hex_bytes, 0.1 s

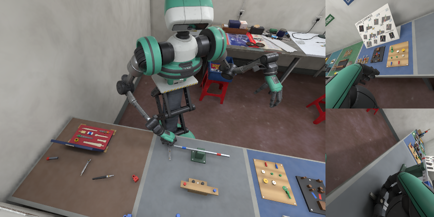R 60 878 467, 2 97 -25, 100 -1 4, 7, tips 18 31 106, 18 62 108, 7 43 65, -10 41 57, -21 40 52. L 595 573 600, 0 100 -1, -40 1 92, 96, tips 15 12 123, 21 -106 124, 4 -106 125, -13 -107 122, -28 -104 102. Base. Camera 1659, 2 74 67, 100 -2 0

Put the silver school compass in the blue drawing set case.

81A78A7F581E80187AFFF800800800800800800800800800800800800800800800800800800800800800000800800800800800800800800800800800800800800800800800800
